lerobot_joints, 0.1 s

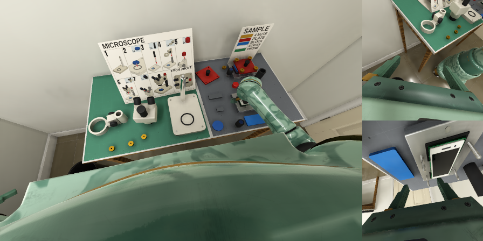R joints 5 34 -14 105 43 -135 -27, 358 -467 69, 0 -66 -75, 100 0 1, 72. L joints -54 50 51 79 150 -91 107, 201 591 148, 53 -52 -67, -71 -71 -1, 110. Torso joints 388. Base. Camera 107 -11 619, 39 -8 -92, -19 -98 0
{"right_j1.pos": 5.1, "right_j2.pos": 34.1, "right_j3.pos": -13.8, "right_j4.pos": 104.8, "right_j5.pos": 43.0, "right_j6.pos": -135.2, "right_j7.pos": -27.4, "right_grip.pos": 66, "left_j1.pos": -53.7, "left_j2.pos": 50.3, "left_j3.pos": 51.4, "left_j4.pos": 78.8, "left_j5.pos": 149.8, "left_j6.pos": -91.4, "left_j7.pos": 106.8, "left_grip.pos": 100, "t1.pos": 388.0, "forward.pos": 0.0, "left.pos": 0.0, "turn_left.pos": 0.0}

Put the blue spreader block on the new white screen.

{"right_j1.pos": -4.1, "right_j2.pos": 36.9, "right_j3.pos": -9.6, "right_j4.pos": 112.3, "right_j5.pos": 46.6, "right_j6.pos": -134.2, "right_j7.pos": -25.3, "right_grip.pos": 66, "left_j1.pos": -53.7, "left_j2.pos": 50.3, "left_j3.pos": 51.3, "left_j4.pos": 78.8, "left_j5.pos": 149.7, "left_j6.pos": -91.3, "left_j7.pos": 106.8, "left_grip.pos": 100, "t1.pos": 388.2, "forward.pos": 0.0, "left.pos": -0.1, "turn_left.pos": 0.0}
